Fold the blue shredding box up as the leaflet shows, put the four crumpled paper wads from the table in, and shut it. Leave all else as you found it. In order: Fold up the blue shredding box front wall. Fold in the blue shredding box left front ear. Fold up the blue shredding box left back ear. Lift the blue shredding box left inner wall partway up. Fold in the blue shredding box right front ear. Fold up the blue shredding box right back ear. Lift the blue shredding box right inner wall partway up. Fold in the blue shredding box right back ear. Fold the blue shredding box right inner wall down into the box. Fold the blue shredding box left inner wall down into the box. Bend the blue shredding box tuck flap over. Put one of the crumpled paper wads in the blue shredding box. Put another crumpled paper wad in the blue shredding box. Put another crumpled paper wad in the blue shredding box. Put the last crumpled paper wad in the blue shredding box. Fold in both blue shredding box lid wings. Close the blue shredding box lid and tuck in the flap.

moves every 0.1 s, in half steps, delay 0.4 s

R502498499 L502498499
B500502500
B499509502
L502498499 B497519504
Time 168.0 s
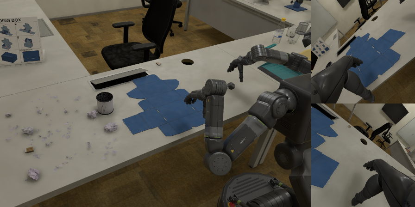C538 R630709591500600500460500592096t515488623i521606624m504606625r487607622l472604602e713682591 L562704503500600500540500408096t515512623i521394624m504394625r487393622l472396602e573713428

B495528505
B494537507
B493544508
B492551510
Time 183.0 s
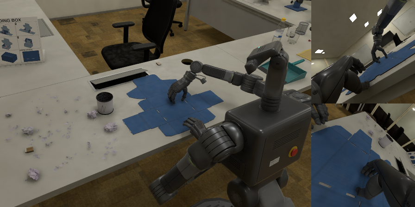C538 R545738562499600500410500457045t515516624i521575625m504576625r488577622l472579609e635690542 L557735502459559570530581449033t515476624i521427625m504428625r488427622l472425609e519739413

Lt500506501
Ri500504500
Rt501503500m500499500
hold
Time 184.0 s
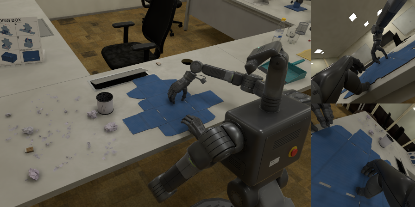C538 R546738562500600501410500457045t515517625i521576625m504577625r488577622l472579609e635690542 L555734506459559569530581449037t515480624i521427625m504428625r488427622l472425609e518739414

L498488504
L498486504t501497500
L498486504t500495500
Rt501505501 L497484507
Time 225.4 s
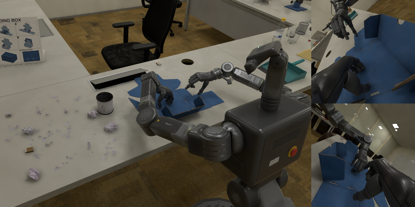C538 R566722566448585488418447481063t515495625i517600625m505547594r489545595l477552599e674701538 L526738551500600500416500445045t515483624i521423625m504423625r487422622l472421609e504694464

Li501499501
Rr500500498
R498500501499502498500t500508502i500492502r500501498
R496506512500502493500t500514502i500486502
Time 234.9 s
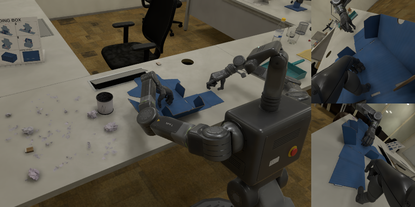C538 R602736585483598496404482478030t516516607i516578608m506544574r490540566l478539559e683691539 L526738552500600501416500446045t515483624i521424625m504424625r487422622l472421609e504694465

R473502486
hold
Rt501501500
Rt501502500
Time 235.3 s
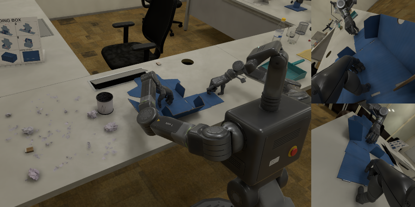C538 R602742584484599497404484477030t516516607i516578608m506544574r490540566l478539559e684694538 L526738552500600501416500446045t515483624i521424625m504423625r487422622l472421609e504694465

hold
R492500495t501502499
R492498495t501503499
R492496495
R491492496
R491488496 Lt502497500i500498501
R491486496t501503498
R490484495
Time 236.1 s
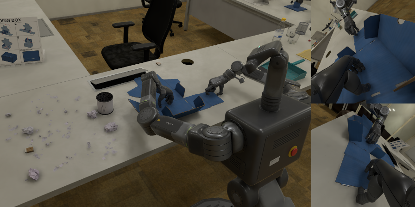C538 R600742583485599497404485477031t515515607i516578608m506544574r490540566l478539559e683694538 L526738552499600500416500446045t515483625i521424625m504423625r487422622l472421609e504694465

R490482495t501504498
R489480493
R487478494 Li500497500
R484476493
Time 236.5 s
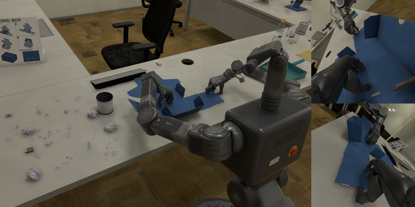C538 R600741583485599497404485477031t516515608i516578608m506544574r490540566l478539559e683694538 L526738552500600501416500446045t515483625i521424625m504423625r487422622l472421609e504694465

R483476492t501503498
R482476490
R480476491
R479476489 Lm500501500
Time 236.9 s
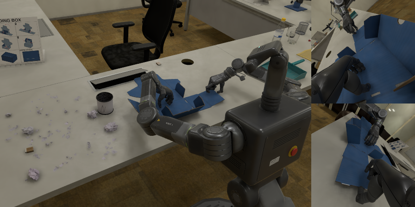C538 R600737583485599497404485477030t516516607i516578608m506544574r490540566l478539559e683692538 L526738552500600501416500446045t515483625i521424626m504423625r487422622l472421609e504694465

R477476488t501503498 Lt502497500
R476478487
R476480487
R479490489
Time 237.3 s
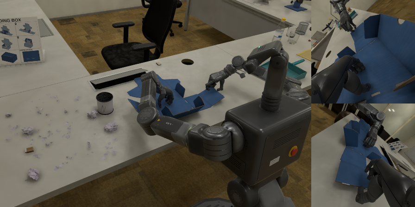C538 R599733582485599497404485477030t516516607i516578608m506544574r490540566l478539559e683691539 L526738552500600500416500446045t515483624i521424625m504423625r487422622l472421609e504694465

hold
Rt500501499
hold
R490506495 Li501498501
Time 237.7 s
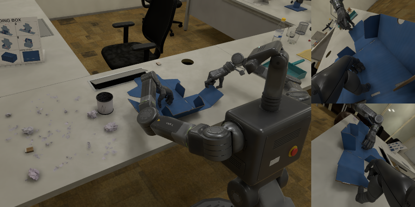C538 R597727581485599497404485477028t516517606i516578608m506544574r490540566l478539559e682689540 L526738552500600501416500446044t515483624i521423625m504424625r487422622l472421609e504694465

R504516502497500507500t500500499e509504495
R521528511495500515500
R527538514495500522500
R526540512495500522500t500499500
R522544510498500515500
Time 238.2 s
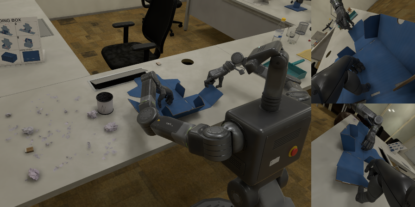C538 R596727580485599497404485477028t516517606i516578608m506544574r490540566l478539559e682689540 L526738552500600501416500446044t515483624i521423625m504424625r487422622l472421609e504694465

R519546507 Li500499500
R504534500
R488516491 Lt501498500
R465504481t499499500
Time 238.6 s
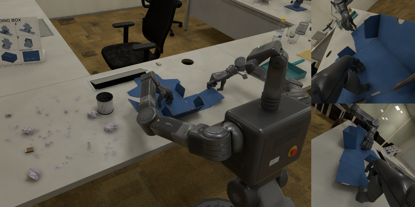C538 R600733583473596493407472477028t516518606i516578608m506544574r490540566l478539559e685693537 L525738552500600501416501445044t515482624i521423626m504424625r487422622l472421609e504694464

R451496474 Lt501498500i500500501
R460482477 Lm500499500
R478462487e502482508
R482440490
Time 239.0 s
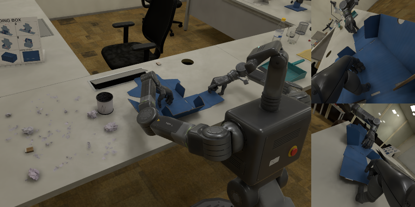C538 R602740583470595493408469478029t516517606i516578608m506544574r490540566l478539559e685697536 L526738552500600501416500445044t515482624i521423625m504424625r487422622l472421609e504694465

R472420484t501500500
R456410478
R446408472 Li500498500
R447426471
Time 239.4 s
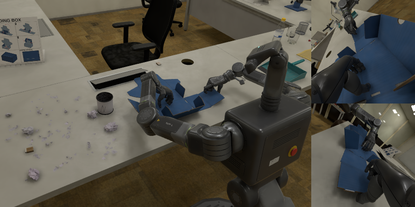C538 R595737579470595493407469478030t515516607i516578608m506544574r490540566l478539559e684696537 L526738552500600501416501446045t515483624i521424626m504423625r487422622l472421609e504694465

R454448474e479478512
R458462477
R458462477498500501500 Lt501497501
R457468475
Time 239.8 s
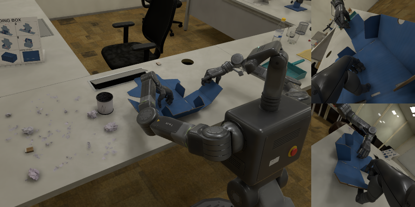C538 R587720575470595493408469478030t516516607i516578608m506544574r490540566l478539559e682690539 L526738552500600501416501446045t515483624i521424626m504423625r487422622l472421609e504694465

R452470475499500503500
R452474475499502505500
R448476473
R434480465497500507500t500502500l501499501
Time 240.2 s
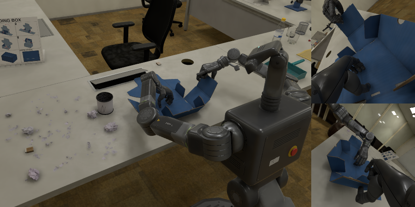C538 R578710570470595493408469478030t516516607i516578608m506544574r490540566l478539559e678687542 L526738552500600501416500446045t515483624i521424625m504423625r487422622l472421609e504694465

R427484460496500509500e460500508
R464492480t500502499r500500501
R519500512500502500500
R554500531501502497500
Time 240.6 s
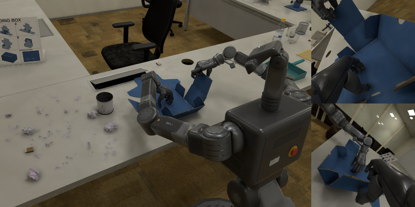C538 R569703565468594493408467478031t516515607i516578608m506544574r490540566l478540559e672685544 L526738552499600500416500445045t515483625i521424625m504423625r487422622l472421609e504694465

R560500534501500497500t500502499 Lt501498500
R559506532500500496500l500500499
R556514531500500493500 Li500499501
R556520531502500492500t500499500
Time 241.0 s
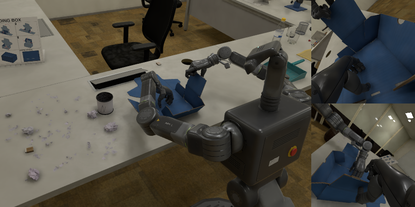C538 R562701561465593492409464478030t516516607i516578608m506544574r490540566l479539560e668685545 L526738552499600500416500446044t515482625i521423625m504423625r487422622l472421609e504694465

R554514531502500492500e527490495
R532474518503500486500
R504430502505500481500
R490436495505500485500
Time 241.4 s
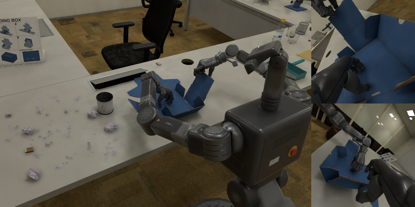C538 R575703568468594492408467478028t516517606i516578608m506544574r490540567l479539560e675685543 L526738552500600500416500446044t515483625i521423625m504423625r487422622l472421609e504694465

hold
R500498500499500498500 Li500499500
Lt501498500
hold
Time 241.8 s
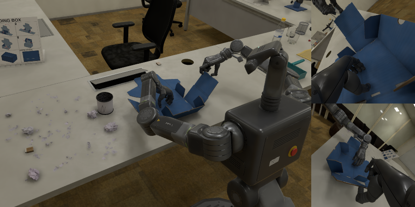C538 R582698572477597494406476478029t516517607i516578608m506544574r490540567l479539560e677679544 L526738552500600501416500446045t515483625i521424626m504423625r487422622l472421609e504694465

hold
hold
R496500500
R494502501
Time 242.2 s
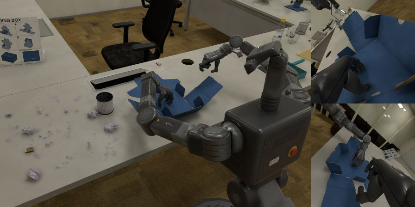C538 R582695572480598495405479477029t516517607i516578608m506544574r490540567l479539560e675677544 L526738552500600501416500446045t515483624i521424626m504423625r487422622l472421609e504694465

hold
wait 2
R499498498t500499501i500501501
Rt501496507i499506508
Rt503487514i498516515
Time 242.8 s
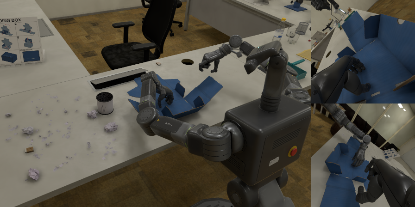C538 R581695572480598495405479477029t516517607i516578608m506544574r490540567l479539560e675678545 L526738552500600501416500446045t515483624i521424625m504423625r487422622l472421609e504694465

Rt499479515i500520514
Rt497478509i501519507
Rt498485502
Rt499493499i500505499
hold
Rt500498500
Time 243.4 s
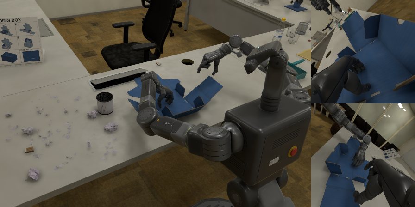C538 R581695572480598495405479477057t517499623i514598624m506544574r490540567l479539560e675678545 L526738552500600501416500446045t515483624i521424625m504423625r487422622l472421609e504694465

Rt500499500
hold
Li501499500
R488502500504500500500t500509501i500489502 L502518487
R467510504513498499500t500515501i500483502 L513492471498494501500
R448518506520496497500t500515501i500483501 L528478450500490500500t502498500
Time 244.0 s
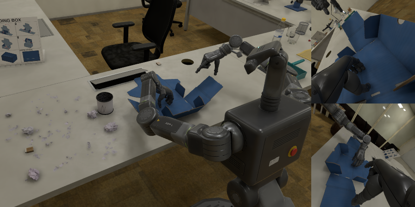C538 R581695572480598495405479477072t515488623i515606623m506544574r490540567l479539560e675677545 L526738552500600501416500446045t515483624i521424625m504423625r487422622l472421609e504694465

R441518508522496498500t500513500i500487500 L539488434502486499500t501500500
R442516505525496499500t500514500i500488500 L540514436502488499500t500502500i499501500
R443520507524496497500t500513500i500487500 L526534461t499502500e489520467
R442524509522496498500t500512500i500488500 L507532489499498498500
R441526515522494498500t500510500i500493500 L500532496
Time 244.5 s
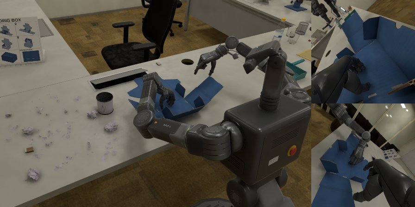C538 R575698574481598502405482475050t515501624i515590625m506544574r490540567l479539560e670678546 L528737547499600500418499442043t516481624i522423625m504423625r487422622l472421609e499696459

R442532516522496498500t500508500i500495500
R447536516521496499500t500500499i500496500r500500499e459504502 Lt503500501
R457546517516496500500t501511497i502484496m500500498r500500498l500500498
R468552520509498499500t500502500i500499500m500500501r500500499l500501500 Lt504500501i501499501
